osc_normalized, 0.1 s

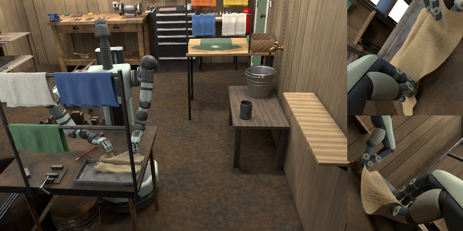R 508 16 768, 48 51 -71, 49 51 70, 11, tips 13 28 104, 18 51 105, 3 52 105, -11 51 102. L 508 152 759, 10 -4 -99, -93 35 -11, 0, tips 15 -40 104, 18 -46 106, 5 -36 104, -10 -38 102. Base. Camera 1912 309 1724, -88 4 -47, 7 100 -4

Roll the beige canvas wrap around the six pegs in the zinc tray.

[-0.014, 0.002, 0.001, 0.002, -0.003, -0.006, 0.73, 0.000, -0.027, 0.007, -0.003, 0.015, 0.003, 0.003, 0.005, 0.006, 0.000, 0.017, 0.000, 0.000, 0.000, 0.000, 0.000, 0.000, 0.000, 1.00, 0.000, 0.000, 0.000, 0.000, 0.000, 0.000, 0.000, 0.000, 0.000, 0.000, 0.000, 0.000, 0.000, 0.000, 0.000]
